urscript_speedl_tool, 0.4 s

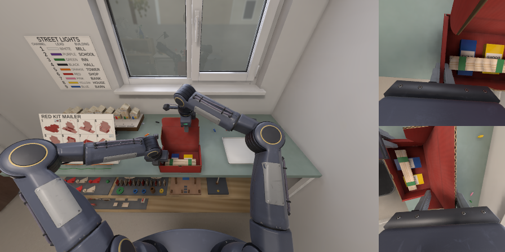R -15 435 523, 1 94 34, 1 -34 94, 56. L -162 618 418, 0 95 31, 100 0 -1, 9. Base. Head 0 40. Camera 1411, 0 65 76, 100 0 0

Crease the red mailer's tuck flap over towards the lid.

speedl(in_tool([-0.003, -0.002, -0.001, 0.00, 0.00, 0.00]), a=5) # right
rq_move(125) # right
speedl(in_tool([0.000, 0.000, 0.000, 0.00, 0.00, 0.00]), a=5) # left
rq_move(255) # left
set_base([0.000, 0.000, 0.000])
set_head([0.00, 0.00])
